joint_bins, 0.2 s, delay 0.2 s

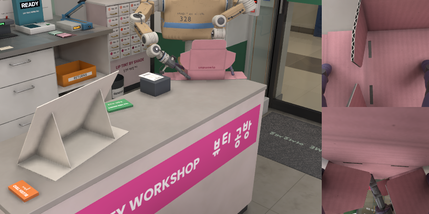R joints 79 25 -95 53 -46 44 -54, 500 -98 20, -4 81 -59, -100 -6 -2, 126, tips 0 -80 142, 0 83 142. L joints 102 3 -118 88 -61 -15 -96, 503 98 16, 46 1 -89, -1 -100 -1, 126, tips 0 77 146, 0 -74 147. Torso joints 484. Base. Camera 2619 -376 775, -91 6 -41, 6 100 0

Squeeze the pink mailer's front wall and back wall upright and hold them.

126 135 137 145 128 111 137 255 128 132 129 128 121 130 128 128 128 128 128 128 128 255 128 127 128 128 128 128 128 128 128 128
